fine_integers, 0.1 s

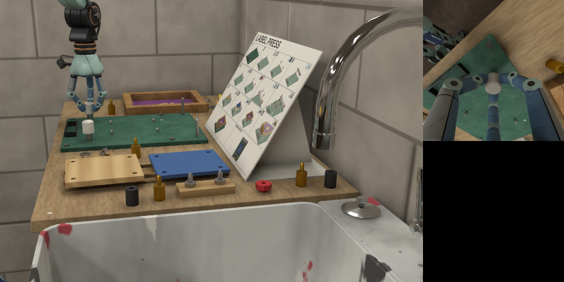R 197 394 57, 0 0 -100, 82 58 0, 22, tips 0 -19 146, 17 9 146, -17 10 146. Base. Camera 543 -974 391, 0 95 -30, 100 0 1
19658,39434,5718,14434,27900,-46,2230,0,-1911,14590,1690,923,14581,-1655,950,14615,0,0,0

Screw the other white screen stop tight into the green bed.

19674,39486,5718,21111,23272,-45,784,0,-698,14067,205,233,13812,-183,-10,13793,-1,-3,0
